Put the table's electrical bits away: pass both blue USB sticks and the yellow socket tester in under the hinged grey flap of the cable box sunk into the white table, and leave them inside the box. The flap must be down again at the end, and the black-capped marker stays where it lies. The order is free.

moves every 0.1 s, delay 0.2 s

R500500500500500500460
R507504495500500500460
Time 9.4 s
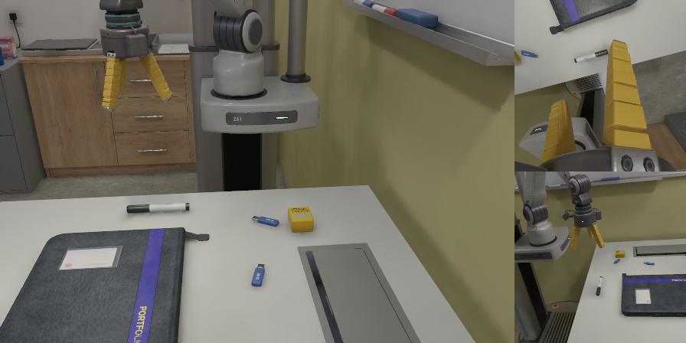C525 R437570480500600500400500491101e466472528

R517510488500500500460
R529517481
R539523474500500500460
R545526470500500500460
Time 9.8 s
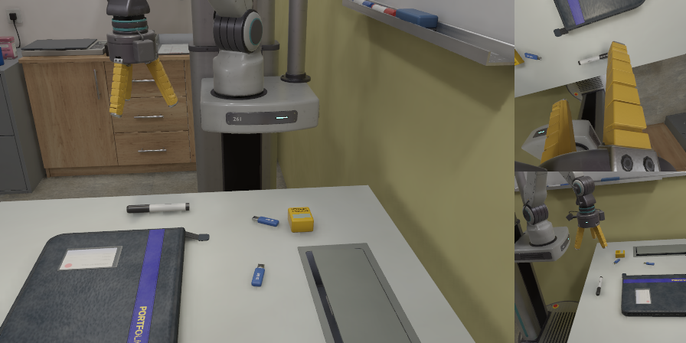C525 R442573477500600500400500491096e467473526

R546527469500500500460
R546527469500500500461
R546527469
R547527469
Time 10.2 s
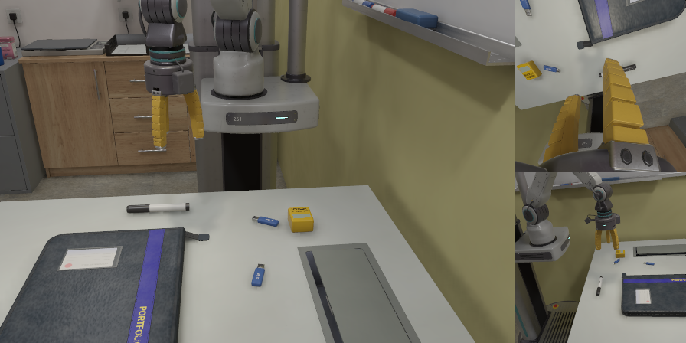C525 R462584464500600501400500490064e473479514

R547527469
R546528469
R545529470
R545530470
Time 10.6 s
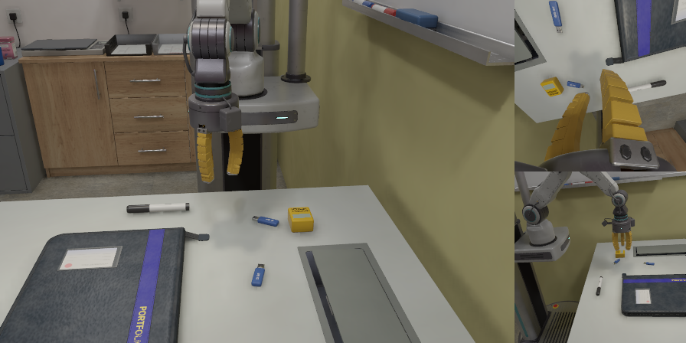C525 R483596450500600501400500490039e483489500

R544531470
R541531472
R537532475
R528528481
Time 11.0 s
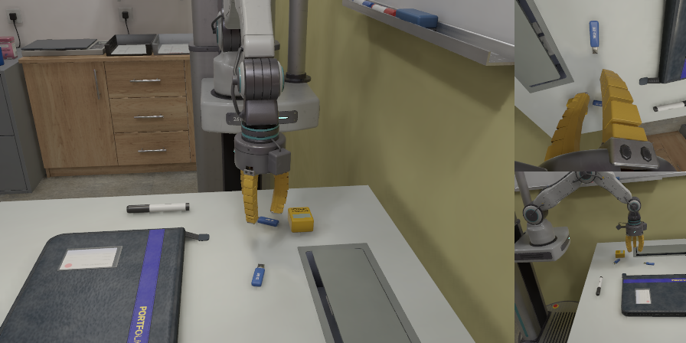C525 R503610437500600501400500490039e495505489

R518522487
R509513492
hold
hold
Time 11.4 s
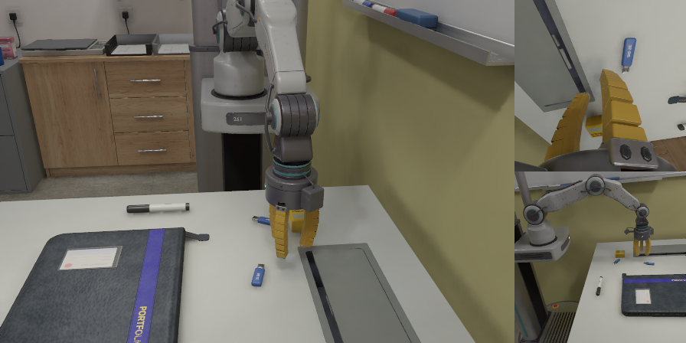C525 R514622430500600501400500491039e503522483

R499499500
hold
hold
R498499500
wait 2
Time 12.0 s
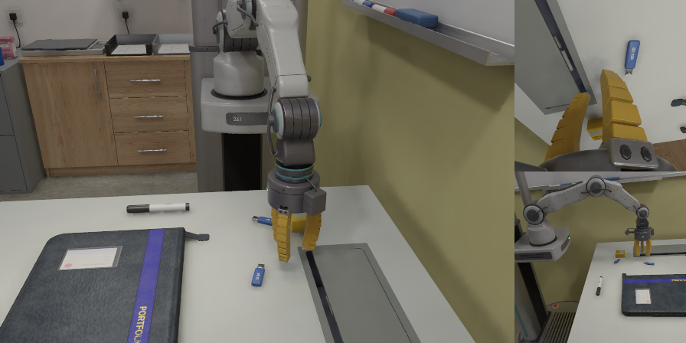C525 R515622429500600500400500490039e504523482

hold
R500508500
R500515500
R500516500
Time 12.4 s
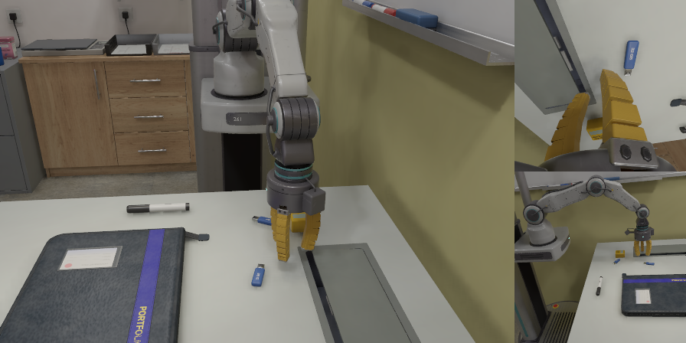C525 R514622429500600500400500491039e503523482

R500512500
R502508501
R504504501
R506501501
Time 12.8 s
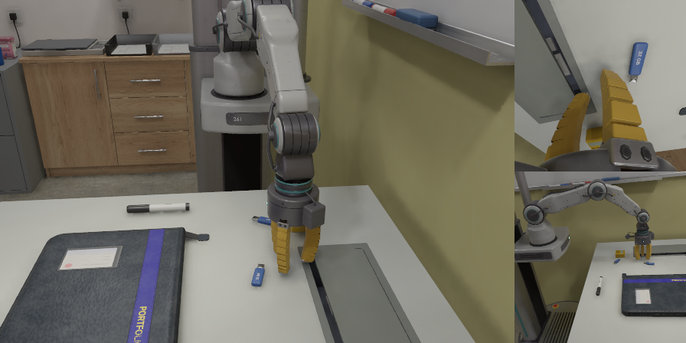C525 R515629429500600500400500491039e504528481

R507499501
R506496501
R504492500
R504487500
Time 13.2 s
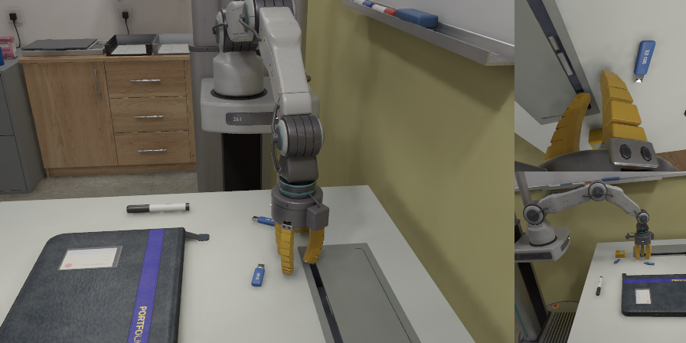C525 R516629429500600500400500491036e505529481

R505483501
R508478501
R511475501
R515475502
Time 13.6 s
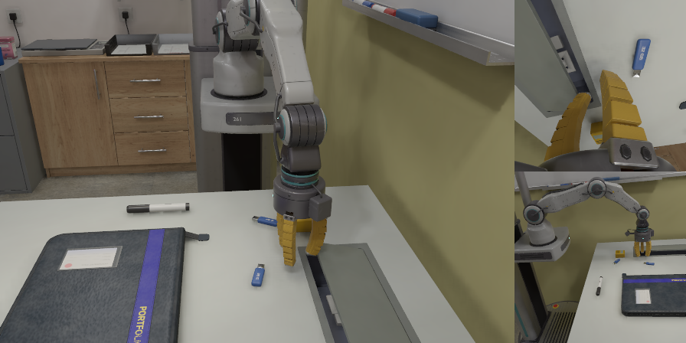C525 R517623429500600500400500491036e505525482

R518476502
R522477502
R525479503
R528483503
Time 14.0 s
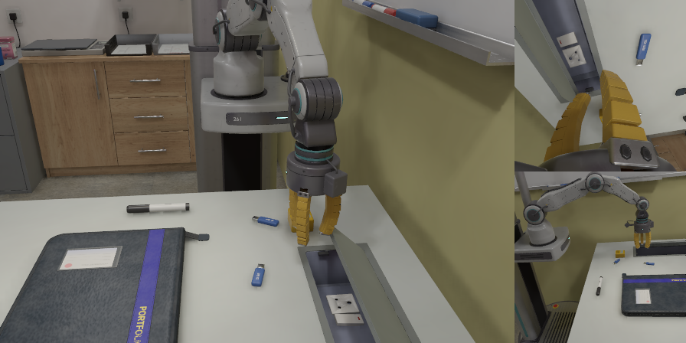C525 R524613430500600500400500491037e508519485

R528488503
R527493503
R524496503
R520498502
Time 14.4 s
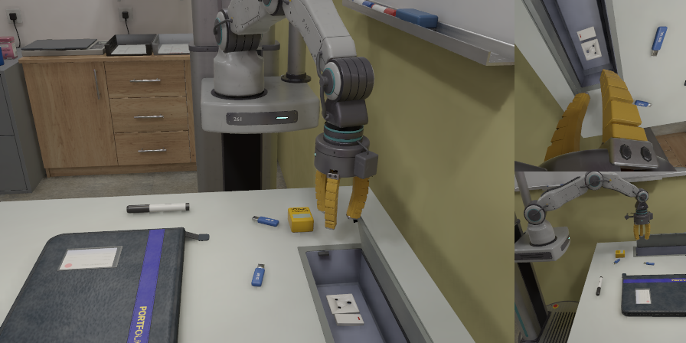C525 R536606431500600500400500491038e514517487

R515500502
R509500501
R505500501
hold
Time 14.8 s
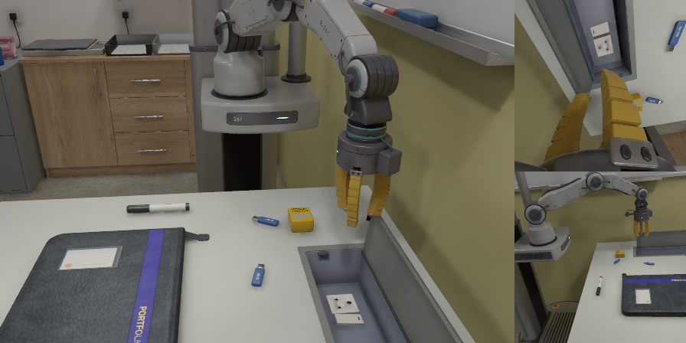C525 R544606432500600500400500491039e519520488

hold
hold
R488495499
R475492496500502500507
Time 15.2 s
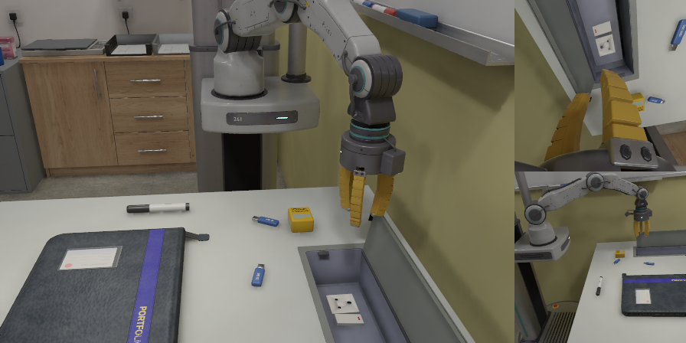C525 R545606432500600500400500491038e520521488

R464496492500514500500
R461503489500525500500
R471505491500526500500
R484505495500524500500
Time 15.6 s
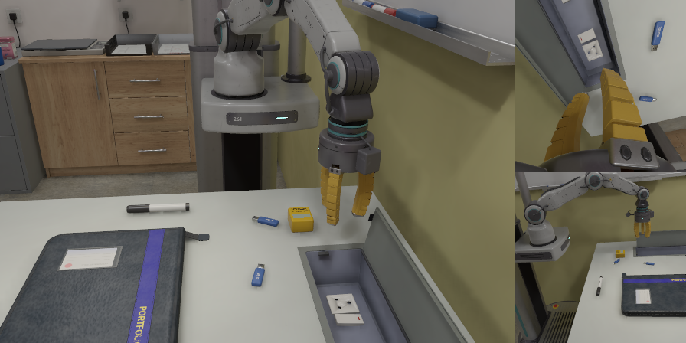C525 R533604429500600500400500505045e514517487

R484506495500526500500
R477509492500529500500
R471511489500534500500
R466514488500539500500
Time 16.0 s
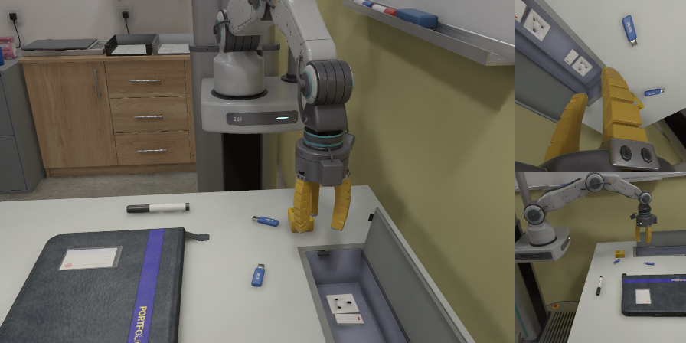C525 R524607426500600500410500544047e509519485

R463516487499539500500
R464517488499536500500
R470514490500525500500
R478511493500514500500
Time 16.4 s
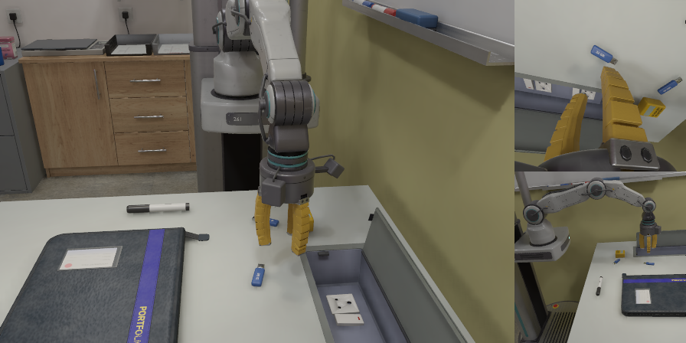C525 R509614421500600500449500586047e501525481

R489506497
hold
R500499500499500500500
hold
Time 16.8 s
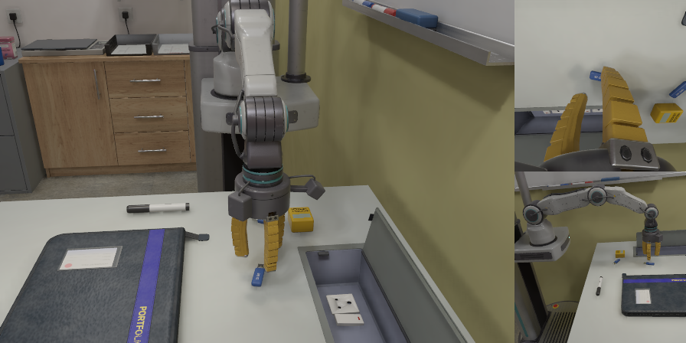C525 R501618418500600501466499594047e495532479

hold
R499508500500499500500
R498518499
R498521499
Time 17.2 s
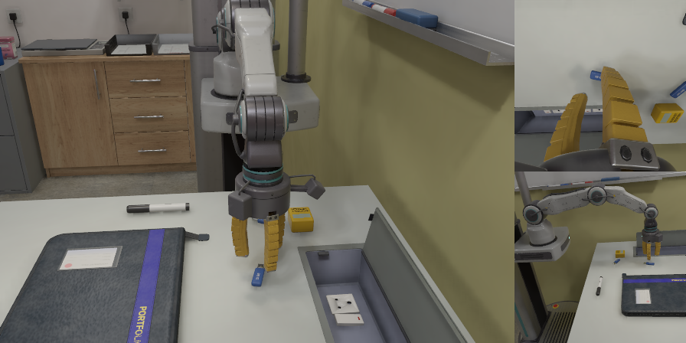C525 R502618418500600500466500594047e495531479

R499519500
R499515500
R499510500
R500504500
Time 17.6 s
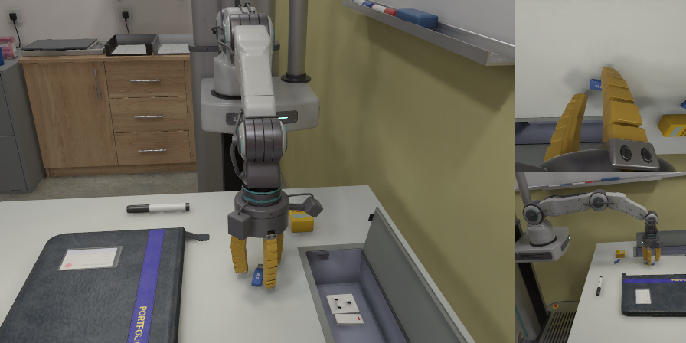C525 R501627418500600500466500594047e495538478

R500501500
hold
R499500501500500500475
hold
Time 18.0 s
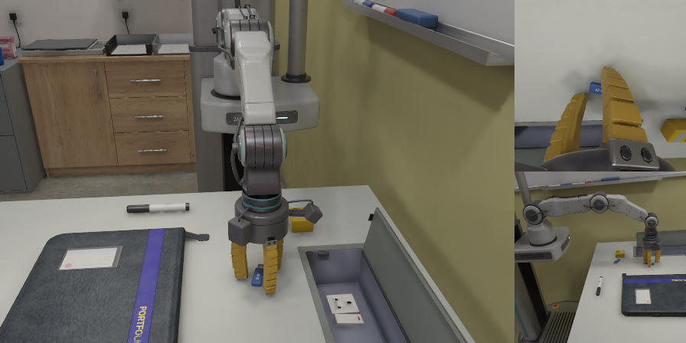C525 R501629418500600500466500594047e495541478

hold
hold
hold
R500499500
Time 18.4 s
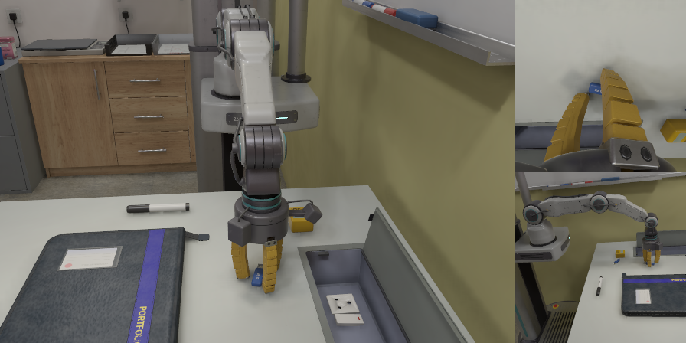C525 R501629418500600500466500594037e495541478

hold
hold
hold
R499500501500500500495
hold
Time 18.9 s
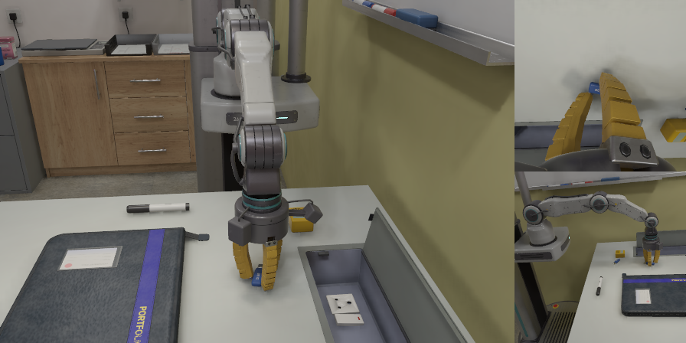C525 R501629418500600500466500594027e495541478

hold
hold
hold
hold
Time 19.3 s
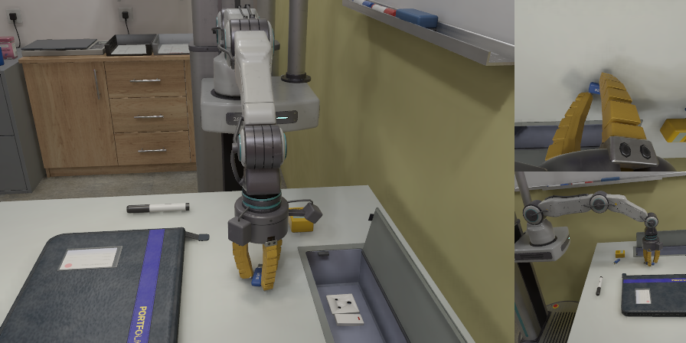C525 R501629418500600500466500594027e495541478

hold
R500494500
R500488500
R500482500
R499480501
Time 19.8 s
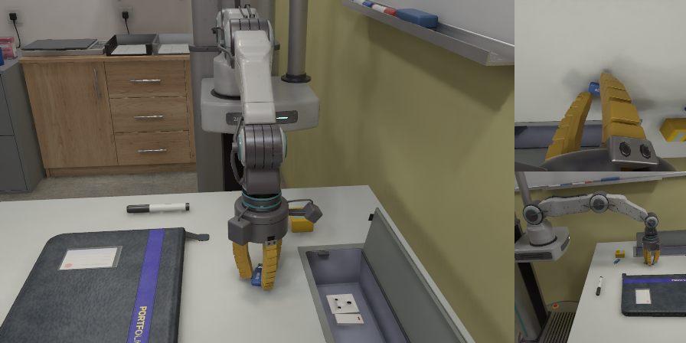C525 R501628418500600500466500594027e495540478

R499486501
hold
hold
R507491503500490500500
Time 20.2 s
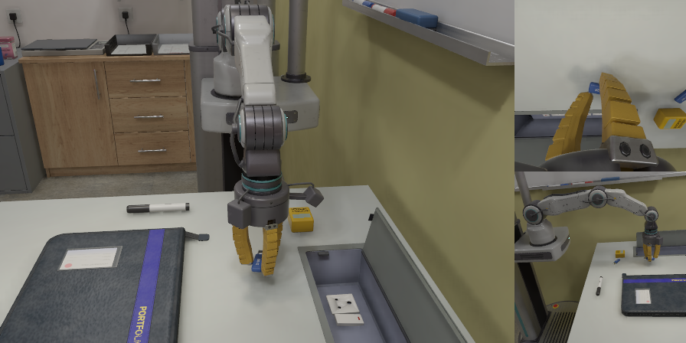C525 R501621418500600500466500594027e495534479

R516484506500480500500
R524485509500471500500
R528492511500463500500
R529496511500460500500
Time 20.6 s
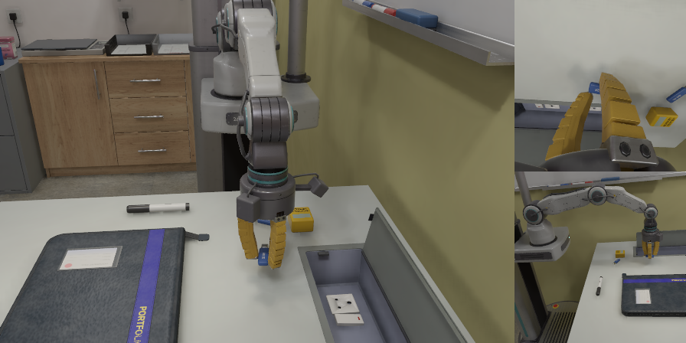C525 R505618419500600500452500588027e497530480

R528498510501460500500
R527499510501460500500
R527501510500460500500
R527505510500460499500
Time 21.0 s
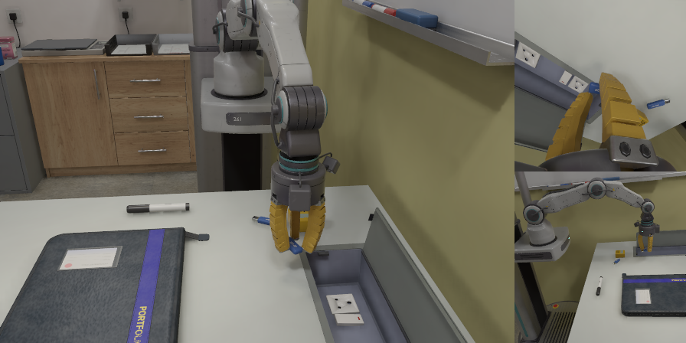C525 R518615423500600500411500546027e505526482

R527509510500460499500
R524518509500462499500
R519526508500467499500
R510537504500479499500
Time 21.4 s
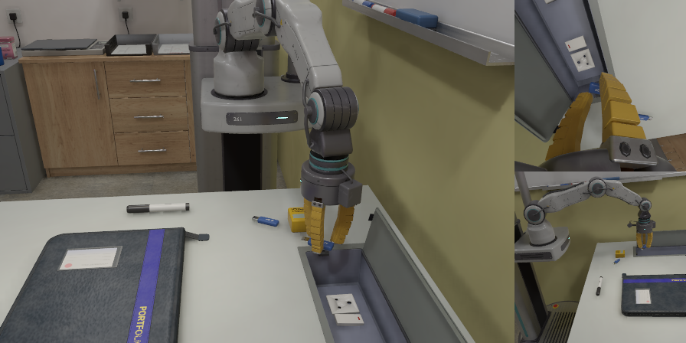C525 R530618428500600500401500486027e512526484

R503543501500491500500
R500539500
R499529500
R499520500
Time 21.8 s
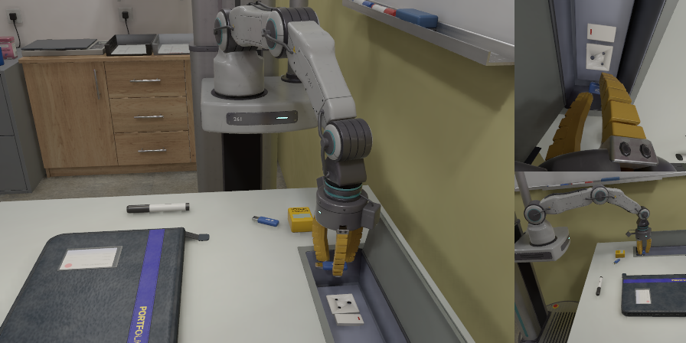C525 R536633430499600501411500454027e516538483

R499513500499500500510
R499506500
hold
hold
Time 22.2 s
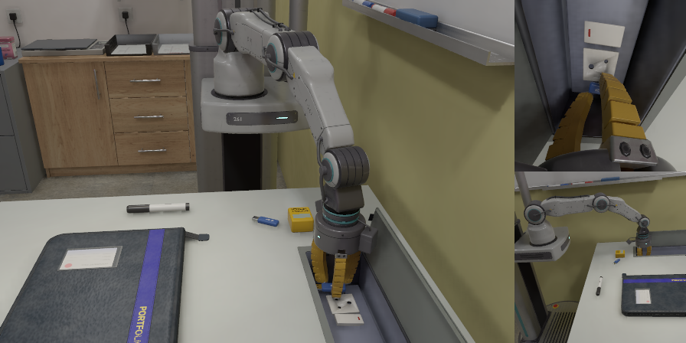C525 R536644430500600500412500453027e516547482

hold
hold
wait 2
R499487501500500500500
R499473501
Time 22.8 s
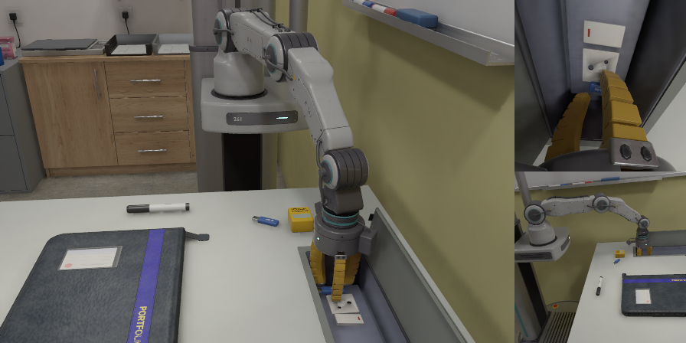C525 R536644430500600500412500453037e516548482

R499460500500499500500
R498453502500496500536
R496454508500486500500
R493463516500475500500
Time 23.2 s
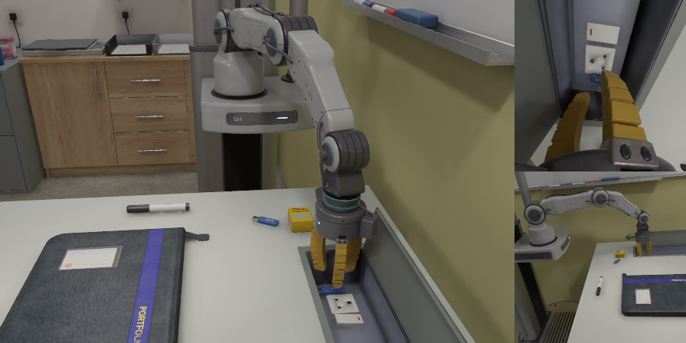C525 R536634430500600500412500453037e516538483

R489475525501468500500
R485485532501464500500
R484493535500462500500
R484498536500462500500
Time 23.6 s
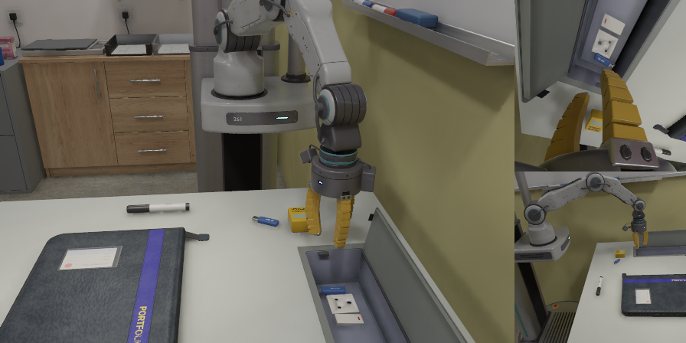C525 R533617436500600500433500426043e514518487

R484500538501464500500
R484500537501468500500
R486501530501477500500
R490501521501486500500
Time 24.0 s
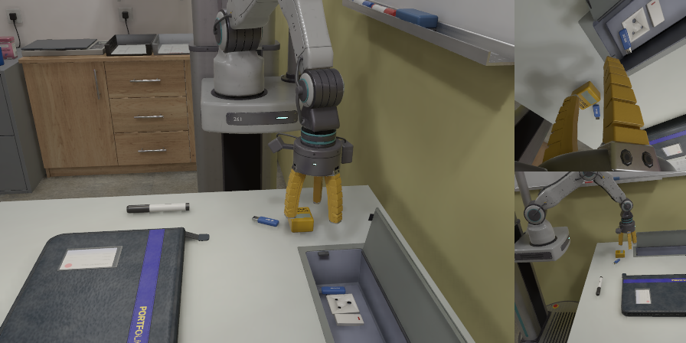C525 R526616452500600499483499401074e511504493

R495500511501493500500
hold
hold
hold
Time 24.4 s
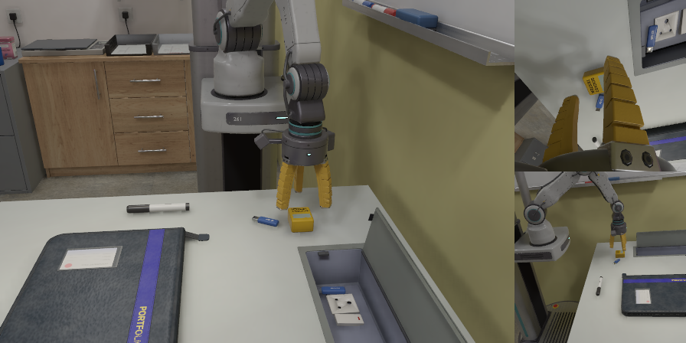C525 R522616462500600500508500400074e510499496

R499510500500499500500
R499519500
R499521500500499500500
R499519501
